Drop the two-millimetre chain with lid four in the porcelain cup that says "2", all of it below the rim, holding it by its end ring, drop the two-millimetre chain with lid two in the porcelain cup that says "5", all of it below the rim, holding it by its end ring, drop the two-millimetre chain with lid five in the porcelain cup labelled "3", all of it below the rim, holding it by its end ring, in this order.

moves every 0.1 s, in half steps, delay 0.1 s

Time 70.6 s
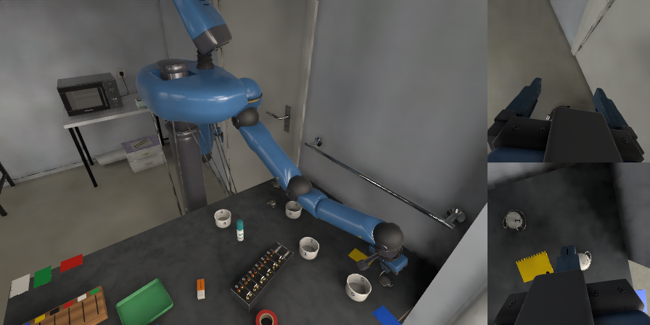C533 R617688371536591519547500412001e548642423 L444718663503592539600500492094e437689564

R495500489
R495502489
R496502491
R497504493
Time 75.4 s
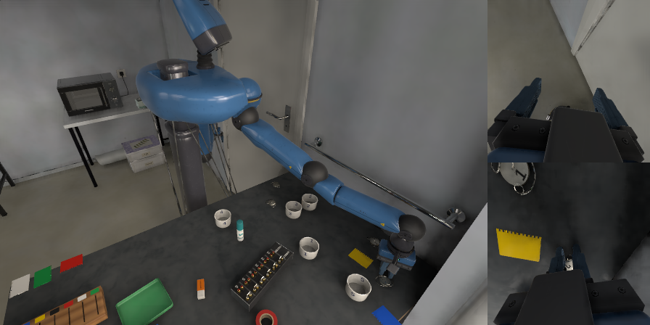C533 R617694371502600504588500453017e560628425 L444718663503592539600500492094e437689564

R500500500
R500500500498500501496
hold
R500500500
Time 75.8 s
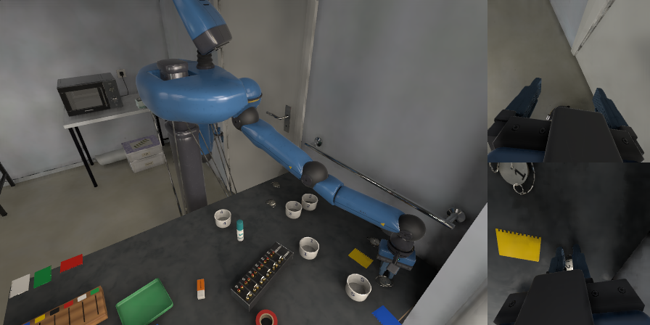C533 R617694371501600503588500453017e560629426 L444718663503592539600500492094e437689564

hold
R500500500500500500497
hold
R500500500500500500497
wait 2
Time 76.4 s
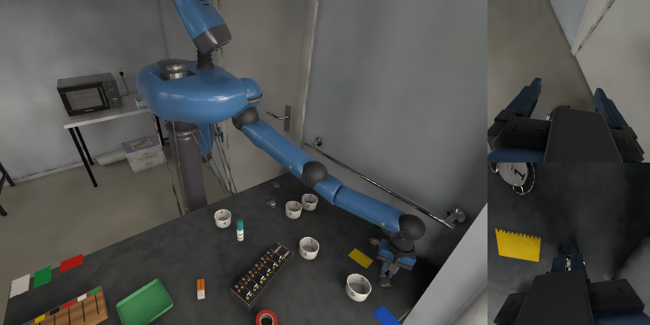C533 R617694370501600503588500453011e560628426 L444718663503592539600500492094e437689564

hold
R500490500500506500500
R502476499502516499500
R503462497501538497500
R504450494503562497500
R506438493507580492500
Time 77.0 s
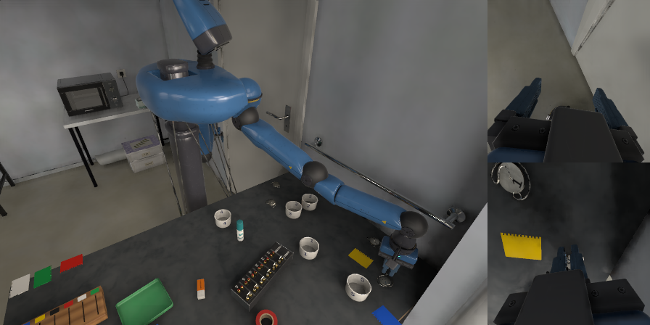C533 R617688370503600503576499435011e560629425 L444718663503592539600500492094e437689564

R506424489511590484500
R501416482509594476500
R496408476507596471500
R488404473503594468500
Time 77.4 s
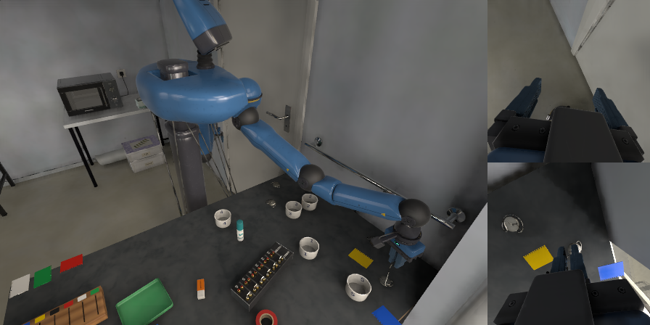C533 R618671367520598502518498402011e555634424 L444718663503592539600500492094e437689564

R479402472498590466500
R471406476493584470500
R467410480491576475500
R464424483489562481500
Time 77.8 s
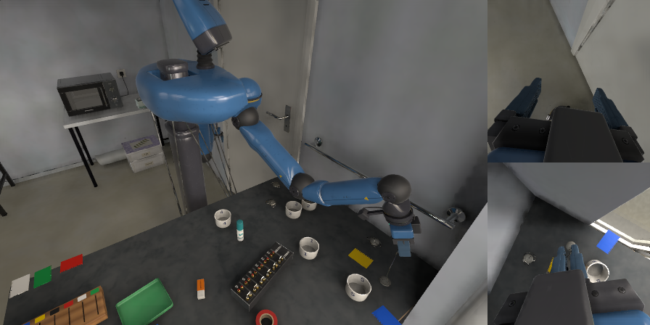C533 R613650361537591480453500412011e550642425 L444718663503592539600500492094e437689564

R460438485489548485500
R453454484491534489500
R449468483492520493500
R449482483493508494500
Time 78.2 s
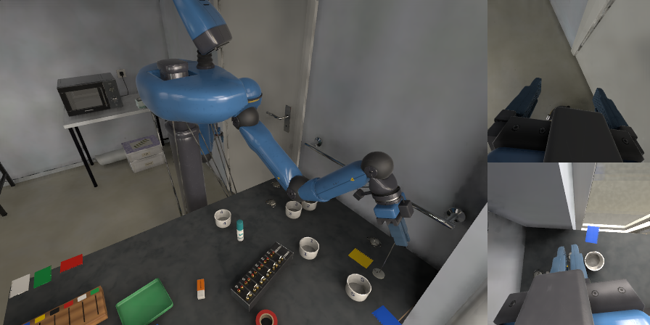C533 R604637358537584461427501432011e547645425 L444718663503592539600500492094e437689564

R450488485494502496500
R455494487494500496500
R463498490494500496500
R468500492497500497500
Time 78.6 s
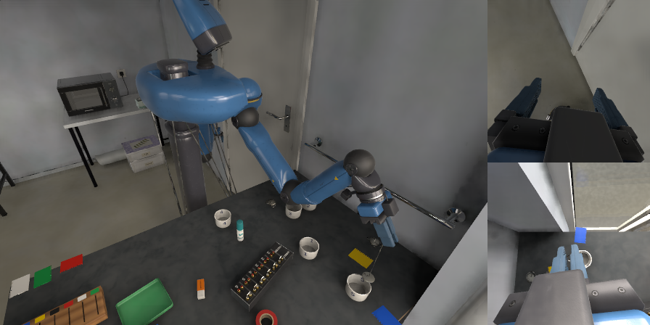C533 R593635354539581456425500434011e541649423 L444718663503592539600500492094e437689564

R473500493497500499500
R480500494
R487498495
hold
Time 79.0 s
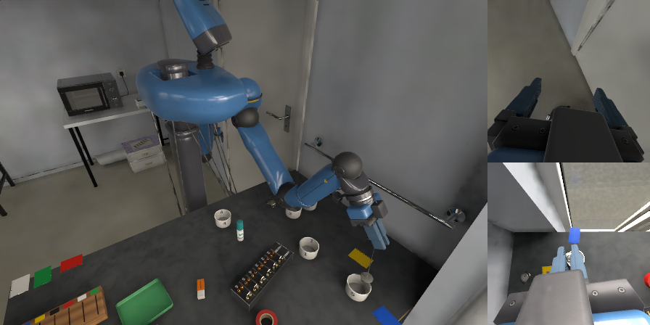C533 R588635353540580455425500434011e539650423 L444718663503592539600500492094e437689564

R497500499
hold
hold
hold
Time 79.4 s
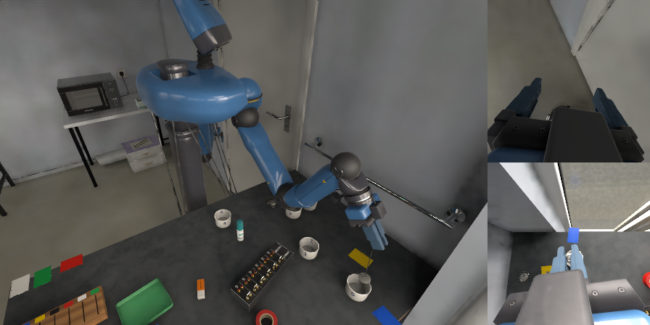C533 R588635353540580455425500434011e538650423 L444718663503592539600500492094e437689564

hold
hold
hold
hold
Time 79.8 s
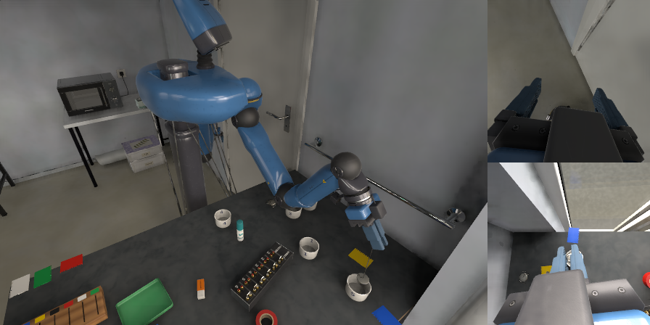C533 R588635353540580455425500434011e538650423 L444718663503592539600500492094e437689564

hold
hold
hold
hold
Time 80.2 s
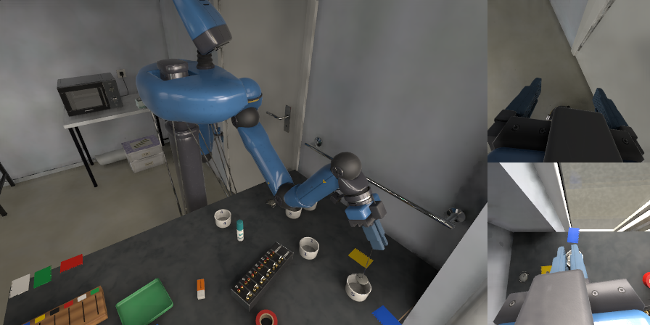C533 R588635353540580455425500434011e538650423 L444718663503592539600500492094e437689564

hold
hold
hold
hold
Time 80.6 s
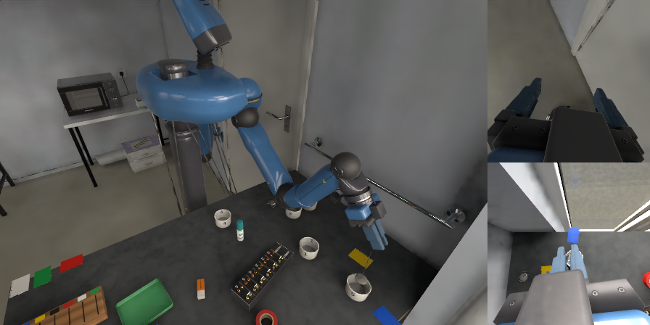C533 R588635353540580455425500434011e538650423 L444718663503592539600500492094e437689564

hold
R499514498503500501500
R498532496503500503500
R498550496506500504500
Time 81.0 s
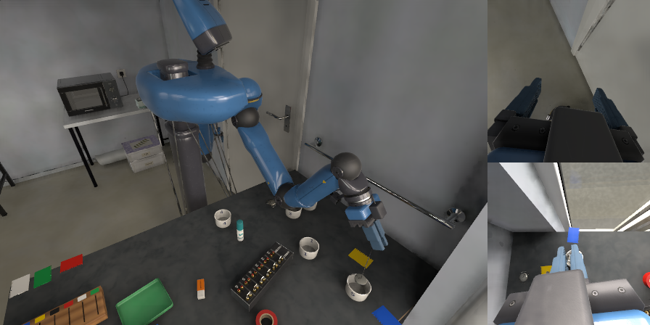C533 R588638352539581456425500434011e538652423 L444718663503592539600500492094e437689564

R499562498507500506500
R497570499508500507500
R500574500509500509500
R500582500510500508500
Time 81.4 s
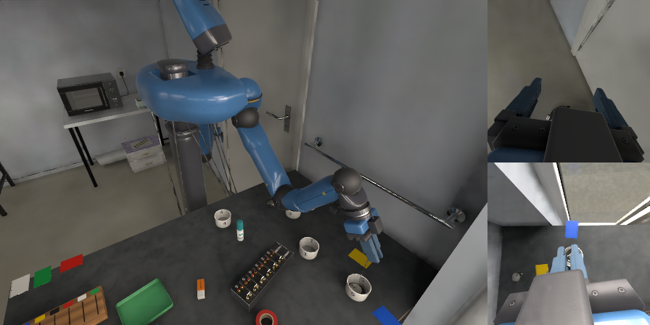C533 R587652352535585460425500434011e536656426 L444718663503592539600500492094e437689564

R499588503510500508500
R497592503511500510500
R498590505511500510500
R497580508510500508500
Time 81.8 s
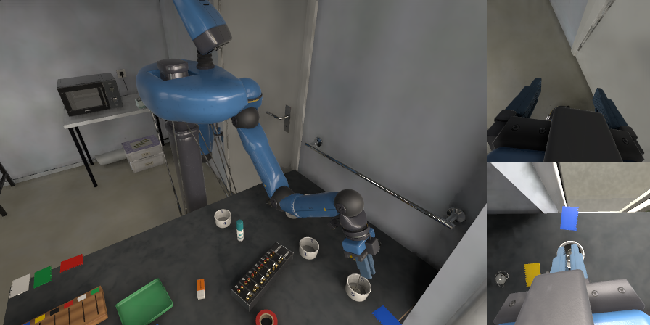C533 R587671352529590468425500434011e535661430 L444718663503592539600500492094e437689564

R496566511508500507500
R497548508506500504500
R498530505503500503505
R497516503
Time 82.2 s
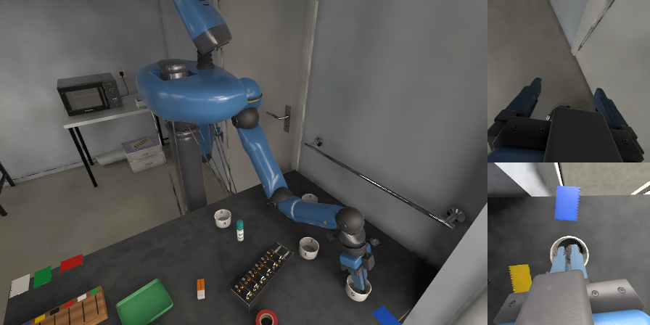C533 R586685354524593473425500434011e534663432 L444718663503592539600500492094e437689564

hold
hold
hold
hold
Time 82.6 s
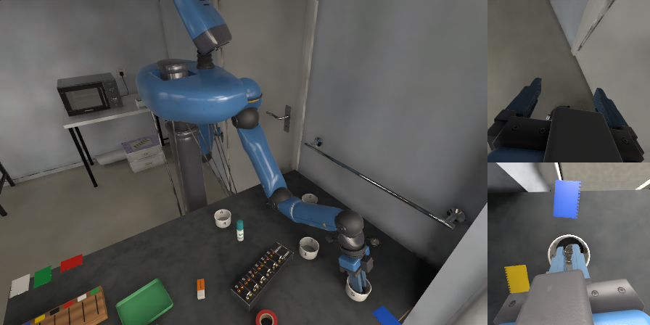C533 R586686354524593473425500434016e534663432 L444718663503592539600500492094e437689564

hold
hold
R500496500 L500498500
R500490500e500490500 L500490500e500492500
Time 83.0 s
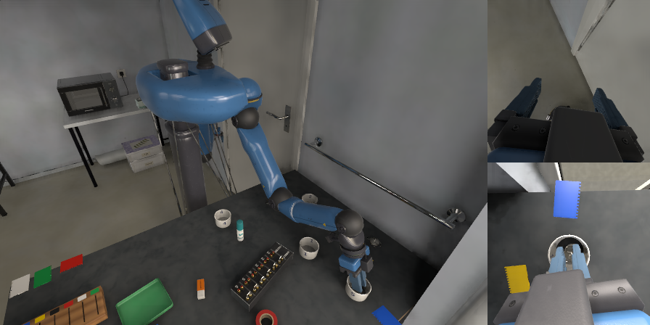C533 R586686354524593473425500434016e534663432 L444718663503592539600500492094e437689564

R500480500e500480500 L500480500e500480500
R500472500e500470500 L500472500e500470500
R500464500e500464500 L500464500e500464500
R500456500e501458497 L500456500e501460502
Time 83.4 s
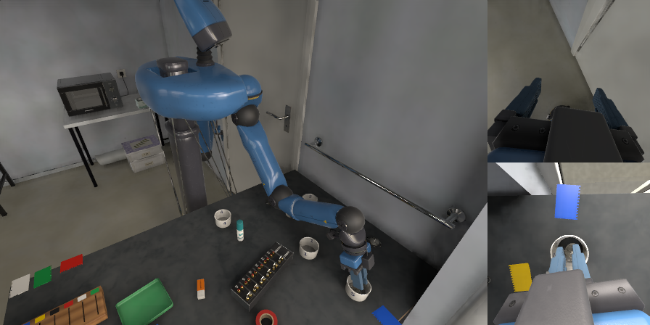C533 R586682354524593473425500434016e534659432 L444714663503592539600500492094e437685564

R500448500e501456497 L500448500e500460504
R498454501e501458497 L500454500e501460502
R499458503e500458500 L498458501e501460502
R501458502e500458500 L500458500e500458500
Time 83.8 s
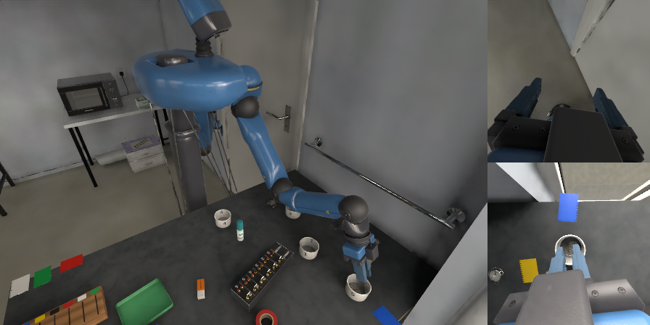C533 R586670354524593473425500434016e534648432 L444703663503592539600500492094e437674565

R500458500e500458500 L500458500e500458500
R500458500e499458498 L500458500e500460500
R500460500e500460500 L500460500e500460500
R500460500e500458500 L500460500e500460500
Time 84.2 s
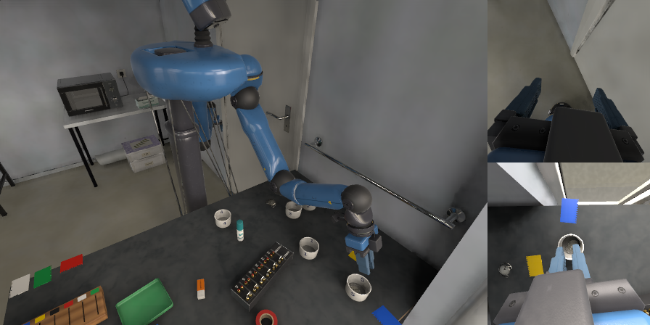C533 R586661354524593473425500434016e534639432 L444693663503592539600500492094e437665565

R500462500e500458500 L500462500e500458500
R500460500e500458500 L500460500e500458500
R500456500e499458498 L500456500e500458500
R500458500e500458500 L500458500e500458500
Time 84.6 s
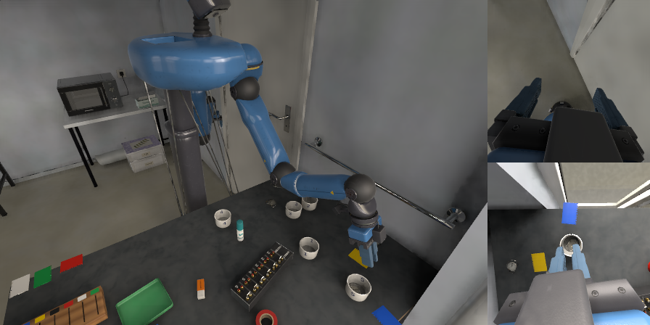C533 R586652354524593473425500434016e534629432 L444684663503592539600500492094e437656565

R500460500e500458500 L498460501e500458500
R498460501e500458500 L500460500e500458500
R498456501e499458498 L500456500e500458500
R500458500e500458500 L500458500e500458500
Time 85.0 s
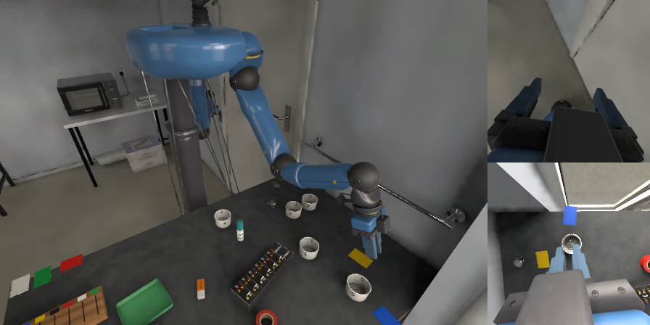C533 R586643354524593473425500434016e534620432 L444675663503592539600500492094e437647565

R500458500e500458500 L500460500e500458500
R500458500e500458500 L500458500e500458500
R500456500e499458498 L500456500e500458500
R500458500e500458500 L500458500e500458500
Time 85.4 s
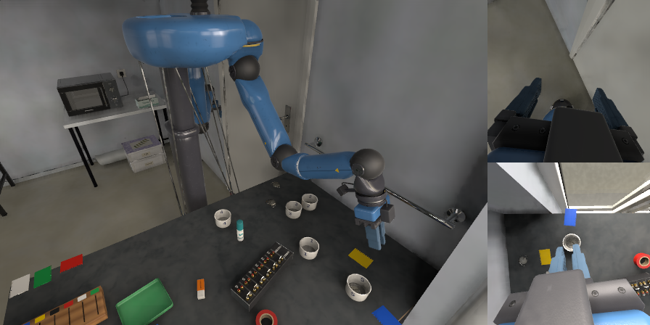C533 R586633354524593473425500434016e534611432 L444666663503592539600500492094e437637565

R500462500e500460500 L500462500e499458498
R500472500e499462503 L500472500e500458496
R500480500e499474503 L498482501e500470496
L500490500e499488498
